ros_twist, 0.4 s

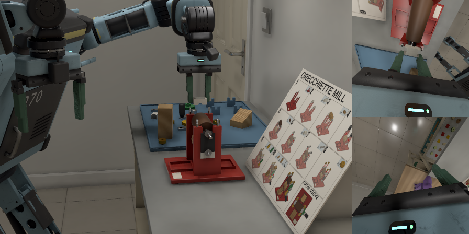R 383 -401 254, 0 0 -100, 48 88 0, 110. L 530 98 184, 0 0 -100, -90 -44 0, 35. Base. Camera 907 -1251 543, -30 91 -28, 95 31 -1

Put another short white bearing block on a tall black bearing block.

right_twist: {linear: {x: 0.000, y: 0.000, z: 0.000}, angular: {x: 0.00, y: 0.00, z: 0.00}}
right_gripper: {position: 0.110}
left_twist: {linear: {x: -0.002, y: 0.001, z: -0.055}, angular: {x: -0.02, y: -0.01, z: 0.00}}
left_gripper: {position: 0.000}
cmd_vel: {linear: {x: 0.000, y: 0.000}, angular: {z: 0.000}}
